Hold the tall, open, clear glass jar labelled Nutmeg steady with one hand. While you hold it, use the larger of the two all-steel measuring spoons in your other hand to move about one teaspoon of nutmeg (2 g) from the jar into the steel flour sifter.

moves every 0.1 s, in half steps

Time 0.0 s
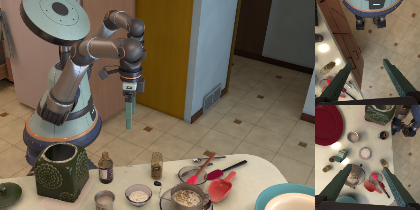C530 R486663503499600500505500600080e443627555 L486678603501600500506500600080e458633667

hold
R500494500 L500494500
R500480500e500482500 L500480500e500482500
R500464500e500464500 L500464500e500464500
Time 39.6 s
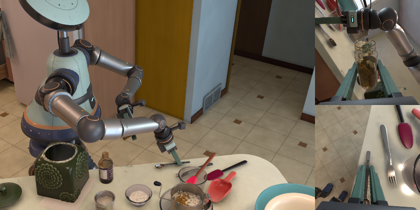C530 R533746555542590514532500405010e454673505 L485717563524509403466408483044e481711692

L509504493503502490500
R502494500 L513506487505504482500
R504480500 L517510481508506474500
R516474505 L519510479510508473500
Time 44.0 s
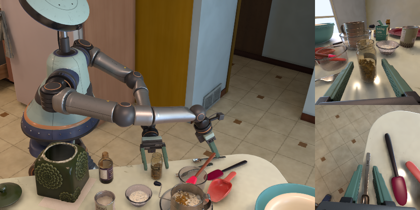C530 R572739565542590513531500405026e479677537 L510735536517524404402500483072e483703660

R476426500500500500540e486450471 L488480565
R464416502500500502540 L486476565
R456410501500500502540 L487468571
R458416503500500500532 L487460571
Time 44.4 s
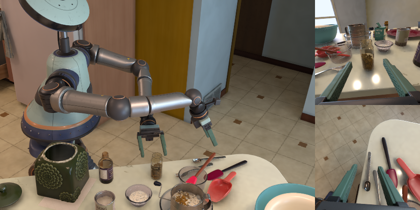C530 R565721566542590513531500405057e474666529 L508730551517524405402500482080e488693675

R466434502 L488464557
R478456500 L491476539
R490480499 L497490520
L500496506
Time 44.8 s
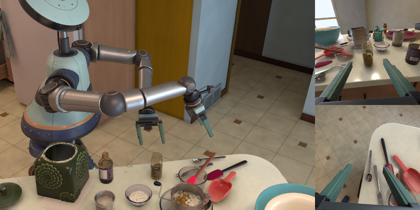C530 R559711566542590513531499405080e471660526 L506725560517524405402500482080e490686684

hold
R500500500
hold
hold
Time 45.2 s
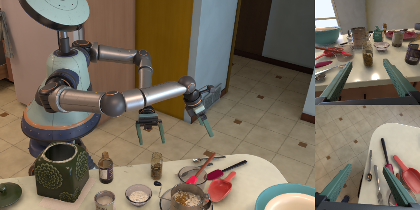C530 R559711566542590513531499405080e471660526 L506724560517524404402500482080e490686684

hold
hold
hold
hold
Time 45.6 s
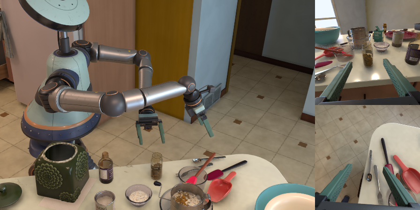C530 R559711566542590513531499405080e471660526 L506724560517524404402500482080e490686684

hold
hold
hold
hold
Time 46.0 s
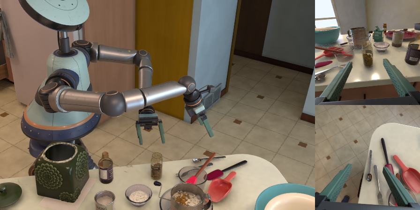C530 R559711566542590513531499405080e471660526 L506724560517524404402500482080e490686684

hold
hold
hold
hold
